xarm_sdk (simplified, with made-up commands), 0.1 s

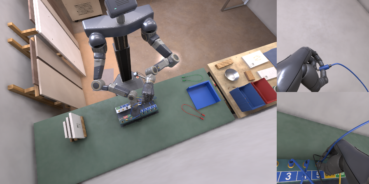R 636 -71 972, 10 21 -97, 92 -39 1, 0, tips 16 37 125, 16 54 125, 7 45 65, -10 42 58, -21 40 53. L 640 -59 1346, 68 -47 -56, -50 26 -83, 2, tips 17 -34 106, 18 -57 108, 7 -46 62, -10 -43 55, -22 -42 51. Base. Camera 821 -166 2131, -32 13 -94, 35 94 1
right.set_servo_cartesian([635.9, -71.3, 972.2, 179.5, -13.3, 67.1])
right.set_gripper_position(0)
right.move_thumb(16.4, 36.5, 124.6)
right.move_index(16.3, 54.5, 125.4)
right.move_middle(6.8, 44.7, 65.4)
right.move_ring(-9.9, 42.1, 58.4)
right.move_little(-21.3, 40.5, 53.1)
left.set_servo_cartesian([639.9, -59.3, 1345.6, -124.3, -3.4, -122.3])
left.set_gripper_position(14)
left.move_thumb(16.9, -34.4, 105.9)
left.move_index(18.5, -56.5, 107.9)
left.move_middle(6.5, -45.5, 62.5)
left.move_ring(-10.2, -43.3, 55.3)
left.move_little(-21.8, -41.6, 50.6)
base.move(0.0, 0.0, 0.0)

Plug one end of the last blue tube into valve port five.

right.set_servo_cartesian([634.7, -70.8, 972.5, 179.9, -12.9, 66.9])
right.move_thumb(15.4, 43.5, 122.6)
right.move_index(17.3, 49.5, 123.5)
right.move_middle(6.8, 44.7, 65.2)
right.move_ring(-10.1, 42.4, 58.2)
right.move_little(-20.8, 40.4, 53.4)
left.set_servo_cartesian([640.7, -59.6, 1345.8, -124.2, -3.4, -122.3])
left.set_gripper_position(1)
left.move_thumb(17.9, -41.3, 103.0)
left.move_index(20.1, -49.2, 103.8)
left.move_middle(6.5, -45.6, 62.5)
left.move_ring(-10.4, -43.3, 55.3)
left.move_little(-21.3, -41.3, 51.0)
base.move(0.1, 0.2, 0.0)
